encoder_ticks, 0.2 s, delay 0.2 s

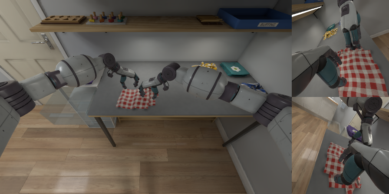R joints 78 38 -75 96 79 -52 -19, 693 -18 900, 0 2 -100, 35 94 2, 54, tips 21 20 153, 30 95 155, 6 95 155. L joints 85 38 -80 76 99 -52 -42, 794 117 901, -1 -1 -100, -34 94 -1, 54, tips 22 -21 153, 30 -95 154, 6 -95 154. Torso joints 522. Base. Head 0 49. Camera 161 0 1494, 66 0 -75, 0 -100 0
2930,2483,1190,3136,2945,1462,1837,54,21,20,153,30,95,155,6,95,155,3009,2479,1141,2918,3172,1452,1570,54,22,-21,153,30,-95,154,6,-95,154,522,0,0,2048,2048,2603

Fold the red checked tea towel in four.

2909,2523,1197,3200,2800,1482,2064,54,22,20,153,30,95,155,6,95,155,3002,2569,1121,3019,3078,1538,1776,55,22,-20,153,29,-95,155,6,-95,154,523,0,0,2048,2046,2603
